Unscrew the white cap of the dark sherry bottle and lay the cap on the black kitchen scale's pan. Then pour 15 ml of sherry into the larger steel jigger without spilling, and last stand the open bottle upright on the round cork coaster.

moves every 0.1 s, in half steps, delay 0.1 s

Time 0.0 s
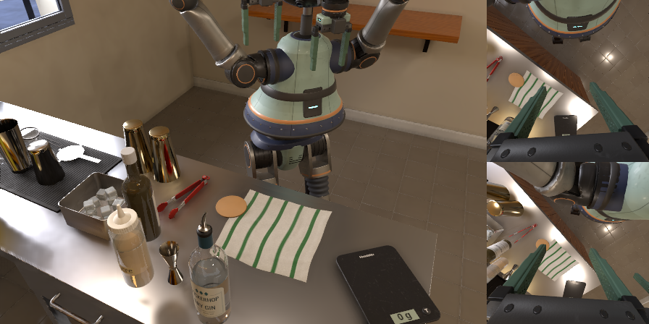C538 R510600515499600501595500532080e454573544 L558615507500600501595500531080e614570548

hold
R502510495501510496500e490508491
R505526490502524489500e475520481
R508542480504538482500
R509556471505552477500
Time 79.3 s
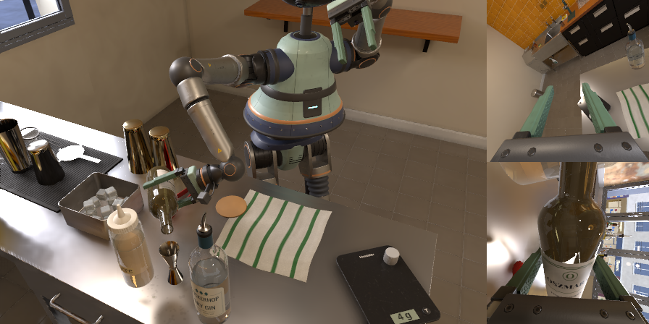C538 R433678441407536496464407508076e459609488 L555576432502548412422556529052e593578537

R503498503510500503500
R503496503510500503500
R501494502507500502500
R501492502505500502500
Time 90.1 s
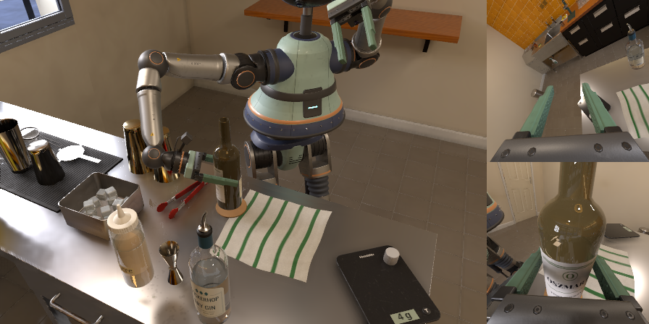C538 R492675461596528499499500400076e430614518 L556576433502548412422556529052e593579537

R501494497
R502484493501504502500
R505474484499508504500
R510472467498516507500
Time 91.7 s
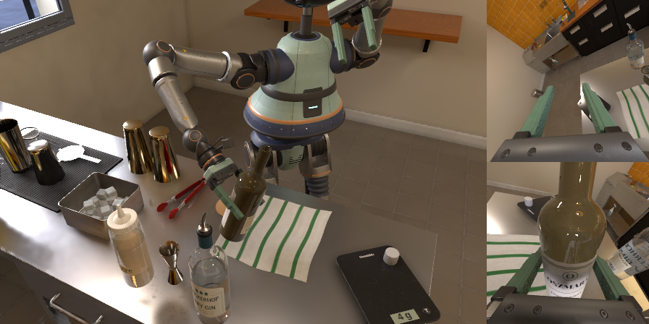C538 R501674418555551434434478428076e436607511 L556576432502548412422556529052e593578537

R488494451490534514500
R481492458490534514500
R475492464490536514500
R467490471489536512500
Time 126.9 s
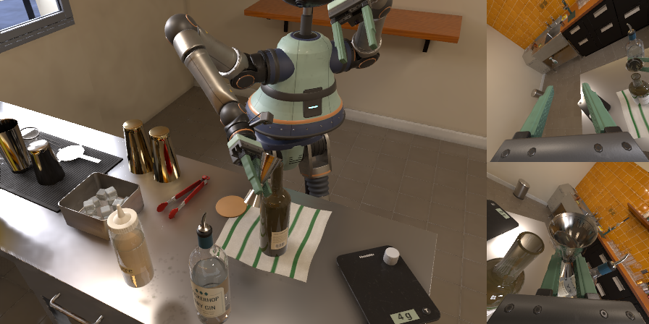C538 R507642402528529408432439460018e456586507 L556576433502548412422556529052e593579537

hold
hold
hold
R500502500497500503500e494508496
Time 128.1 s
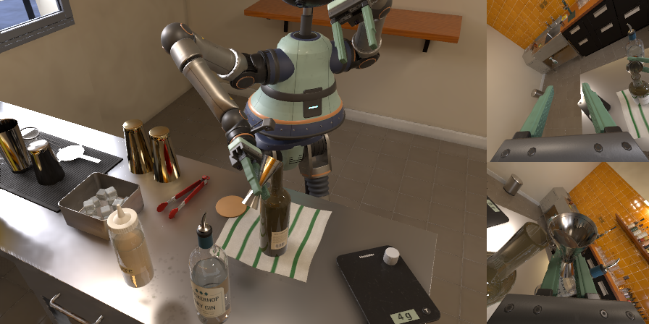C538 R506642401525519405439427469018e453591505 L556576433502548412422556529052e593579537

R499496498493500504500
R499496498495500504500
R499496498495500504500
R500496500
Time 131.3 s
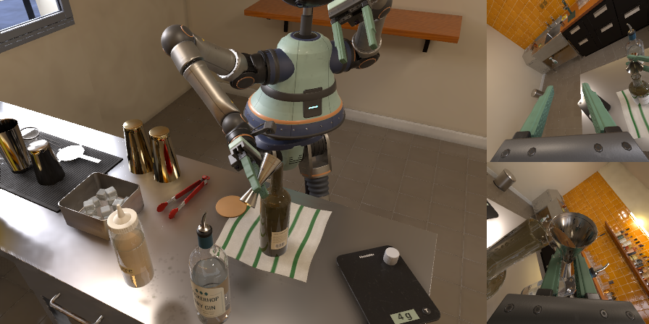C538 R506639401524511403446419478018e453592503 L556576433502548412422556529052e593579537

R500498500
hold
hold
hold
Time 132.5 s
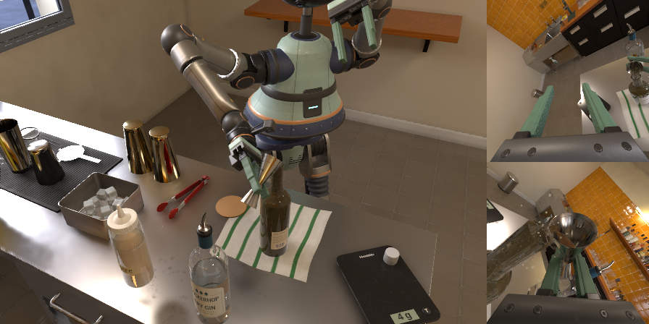C538 R506641401525517405441425471018e453591504 L556576433502548412422556529052e593579537

hold
R500500500
hold
hold
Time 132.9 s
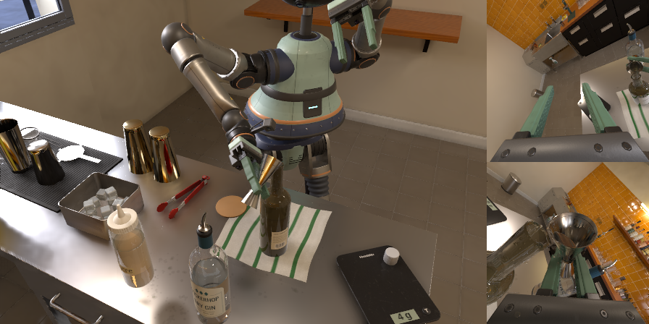C538 R506641401525518405440426470018e453591504 L556576433502548412422556529052e593579537

hold
hold
R501500502510500492500
R503502503520500485500
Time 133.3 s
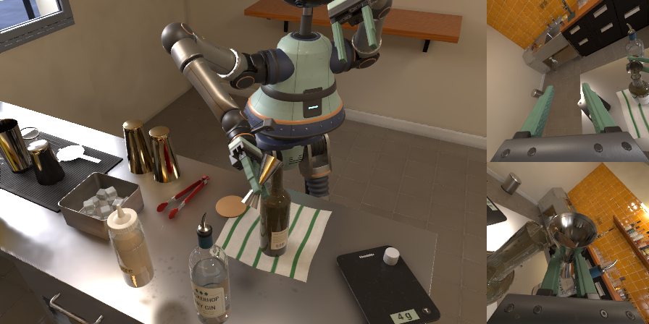C538 R506642401525520405438428468018e453591505 L556576433502548412422556529052e593579537

R504500505525500479500
R501500504526500478500
R491504499526504476500
R483508493524508477500
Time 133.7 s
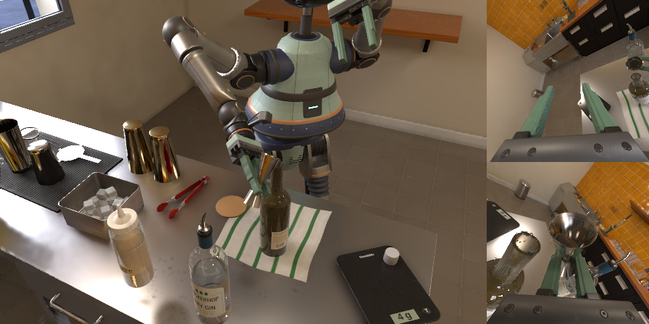C538 R506642402528533410427446457018e454587508 L556576433502548412422556529052e593579537

R476518491518512479500
R467526490513516481500
R459538491507522483500
R454544490504526486500
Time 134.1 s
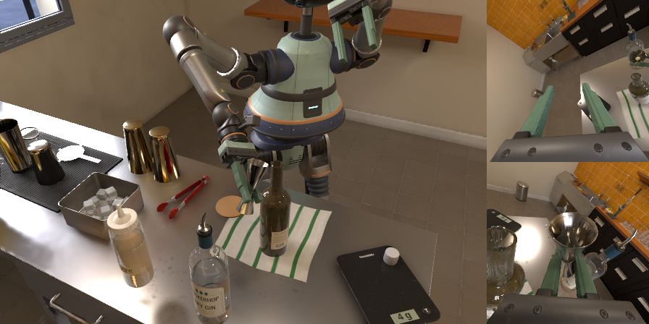C538 R499648400522539411415462462018e453589507 L556576433502548412422556529052e593579536

R451554492500530487500
R444560492498534488500
R440564491498534488500
R440564491497530486500
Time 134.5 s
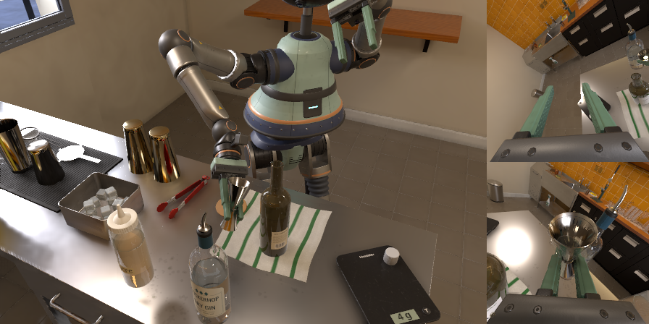C538 R485662398502536407405472487018e450598502 L556576433502548412422556529052e593579536

R446560491498522482500
R452556491501514478500
R448558490510510480500
R442562490518510483500
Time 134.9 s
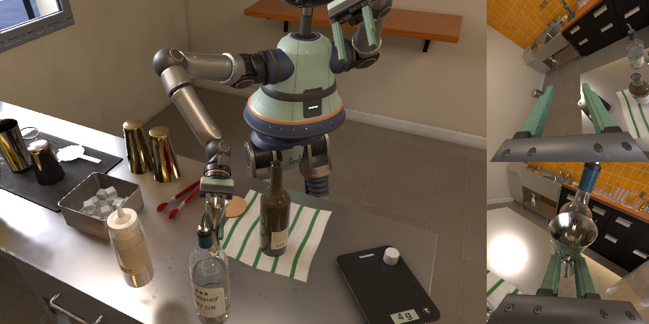C538 R474675396497540408401486497018e445608500 L556576433502548412422556529052e593579537

R435562490523514486500
R431556490521518488500
R428546489517524488500e514504485
R430536488513526487500e515504482
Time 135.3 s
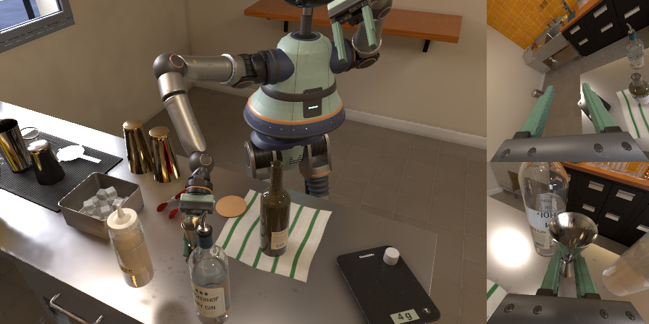C538 R461686394490552415401494509018e446610497 L556576433502548412422556529052e593579537

R439532489509524490500e517506482
R455530492506520494500e515510482
R471532495505514496500
R485532499501508497500
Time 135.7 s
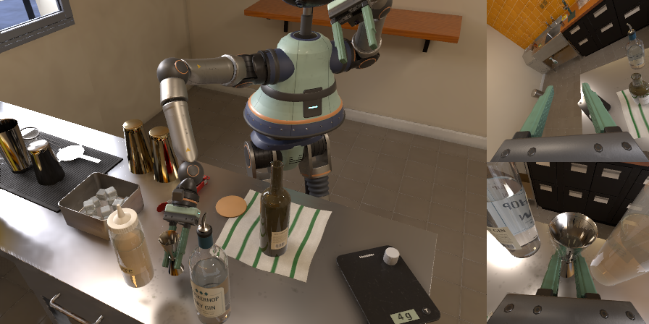C538 R450693392480558421403499524018e449612494 L556576433502548412422556529052e593579537

R494530500
R498524501
R500520500
R500514500
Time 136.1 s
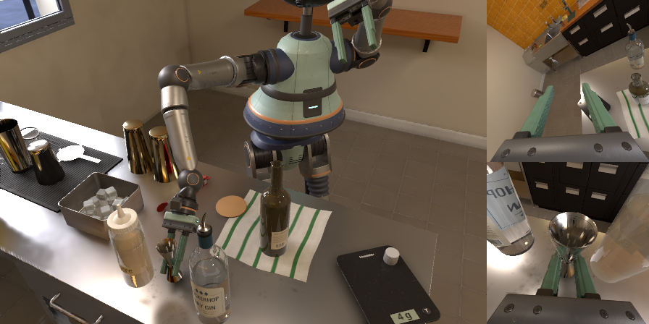C538 R450698392480557421403500525018e449617492 L556576433502548412422556529052e593579537

R500510500
R502506499
R500504500
hold
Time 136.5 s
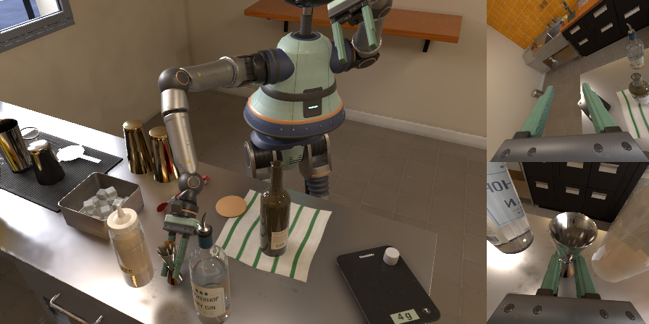C538 R450700392480557420403500524018e449618492 L556576433502547412422556529052e593579537

hold
hold
hold
R500504500502500499526
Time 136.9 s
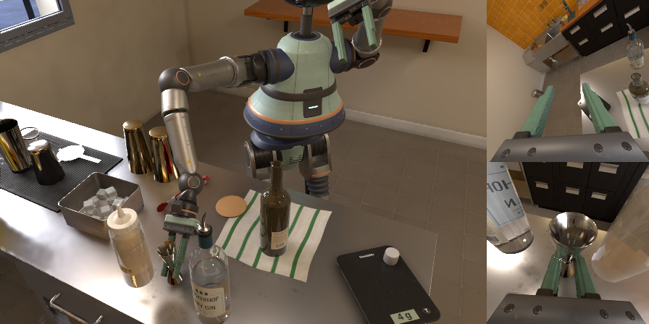C538 R450700392480557420403500524018e449618492 L556576433502548412422556529052e593579537

hold
R500500500
hold
hold
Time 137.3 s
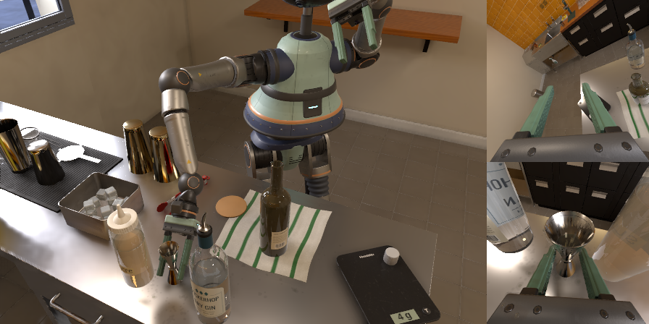C538 R450700392480558421403500524044e449618492 L556576433502548412422556529052e593579537

hold
R505490513
R508480529
R510468543
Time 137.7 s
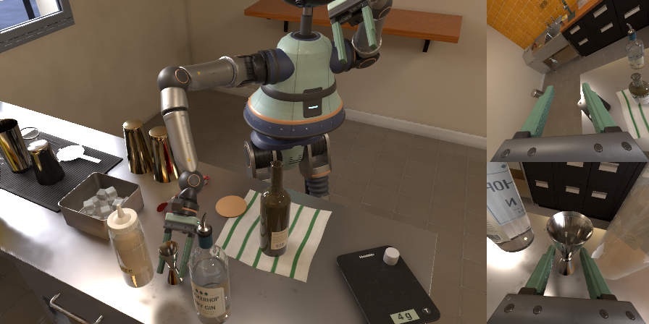C538 R451697397480558421403500524044e447615494 L556576433502548412422556529052e593579537

R513464550500498500536
R524466551504494499500
R533474546507486496500
R541482539510478492500
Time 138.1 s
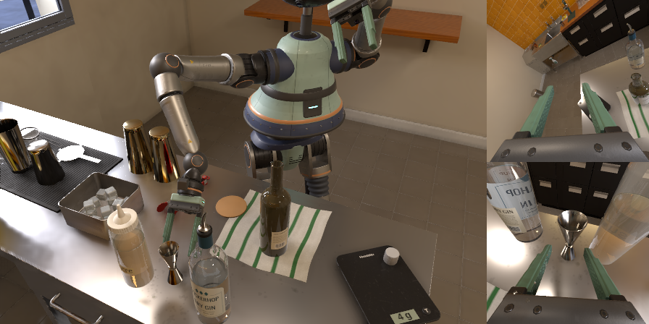C538 R455691406485560421402501519069e441609503 L556576433502548412422556529052e593579537

R546490535513470489500
R548494528513468489500
R548494524511468490500
R546492518508468493500
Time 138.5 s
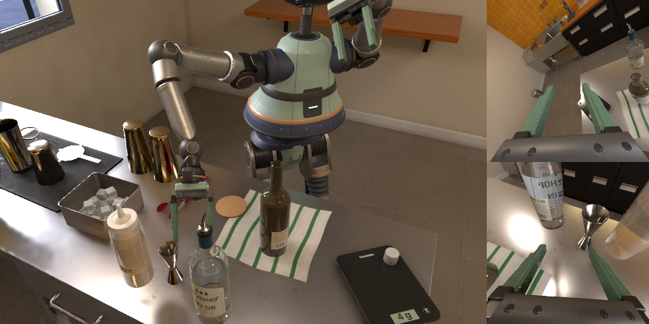C538 R465689413507567426400508497080e442602507 L556576433502548412422556529052e593579537

R545488514504466492500
R539488508498466494500
R535486503494464494500
R530484502491466492500
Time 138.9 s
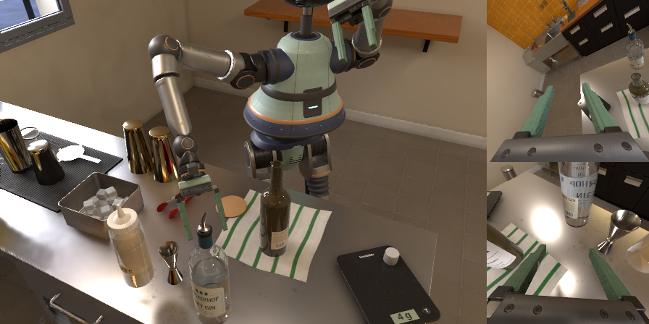C538 R475686414532565431406513469080e441602509 L556576433502548412422556529052e593579537

R532484506490468491500
R530484509490468489500
R529484511487468487500
R531484517485470488500e479534512
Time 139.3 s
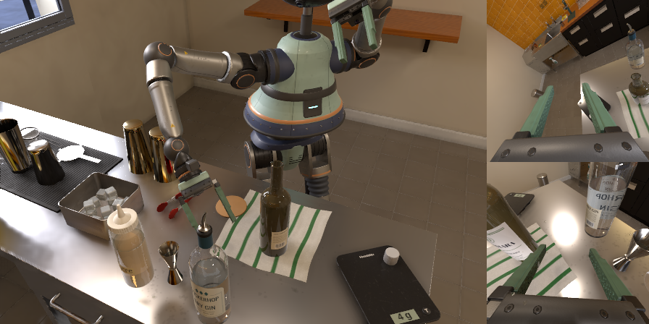C538 R481683416551557436416517448080e435609512 L556576433502548412422556529052e593579537

R534482520486470490500e482530510
R535482522484470491500e482534510
R536482524482470491500e482538510
R536480526482472491500
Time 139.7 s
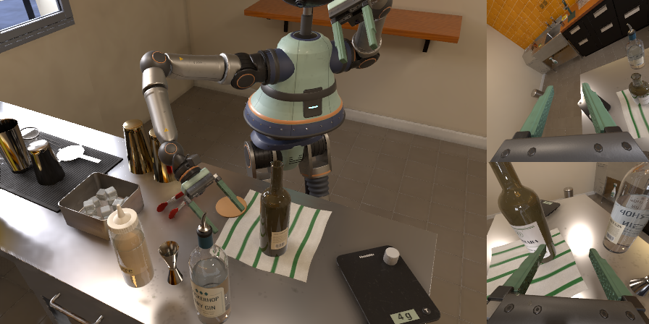C538 R489679421569546443431515429080e432616514 L556576433502547412422556529052e593579536

R538480529480472492500
R536482532478474493500
R534482533477476493500
R529486528479480494500
